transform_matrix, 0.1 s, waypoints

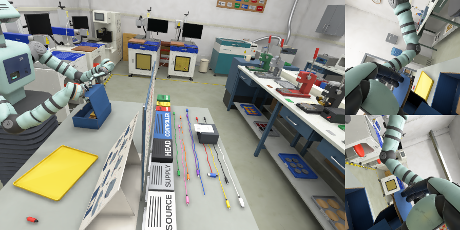R 489 -69 1048, 21 55 -81, -38 81 45, 73, tips 12 -2 105, 18 83 106, 3 84 105. L 497 57 1048, 14 -57 -81, 48 75 -45, 72, tips 12 2 105, 18 -83 105, 3 -84 105. Base. Camera 921 -1039 1538, 7 86 -51, 99 -2 11
right matrix: -0.901 -0.377 0.214 0.489 -0.209 0.810 0.548 -0.069 -0.380 0.449 -0.809 1.048; gripper: 0.073; thumb: 0.012 -0.002 0.105; index: 0.018 0.083 0.106; middle: 0.003 0.084 0.105
left matrix: -0.864 0.484 0.141 0.497 0.327 0.752 -0.573 0.057 -0.383 -0.448 -0.808 1.048; gripper: 0.072; thumb: 0.012 0.002 0.105; index: 0.018 -0.083 0.105; middle: 0.003 -0.084 0.105
base: 0.000 0.000 0.000

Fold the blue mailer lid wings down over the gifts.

right matrix: -0.901 -0.366 0.231 0.490 -0.223 0.851 0.476 -0.068 -0.371 0.377 -0.849 1.044; gripper: 0.072; thumb: 0.009 -0.002 0.105; index: 0.019 0.083 0.106; middle: 0.003 0.083 0.105
left matrix: -0.866 0.473 0.164 0.498 0.341 0.797 -0.498 0.055 -0.367 -0.375 -0.851 1.043; gripper: 0.073; thumb: 0.010 0.003 0.104; index: 0.018 -0.082 0.106; middle: 0.004 -0.083 0.105
